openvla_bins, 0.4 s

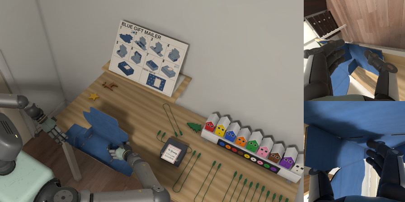R -202 258 1658, -50 -19 85, -78 53 -34, 56, tips 0 -38 145, 23 36 146, 0 36 146, -23 36 146. L -513 216 1672, 62 72 31, -34 -12 93, 45, tips 0 32 145, 23 -30 147, 0 -30 146, -23 -30 146. Base. Camera 2243, 3 -66 -75

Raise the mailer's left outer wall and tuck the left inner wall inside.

128 128 128 128 128 128 110 128 128 128 128 129 127 128 128 128 128 128 128 112 157 134 66 125 44 91 128 128 128 128 128 128 128 128 128 128 128 128 128 128 128
